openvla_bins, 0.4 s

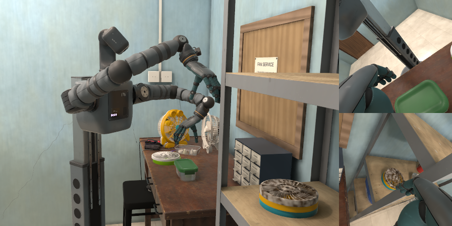R 130 -55 1136, -2 99 16, 82 10 -56, 96, tips 15 -12 123, 21 106 124, 4 106 125, -13 107 122, -28 104 102. L 85 140 1570, -1 99 16, 98 -2 20, 90, tips 15 6 124, 21 -99 126, 4 -99 125, -13 -99 122, -28 -99 105. Camera 1328, 1 -99 -16

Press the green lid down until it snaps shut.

done
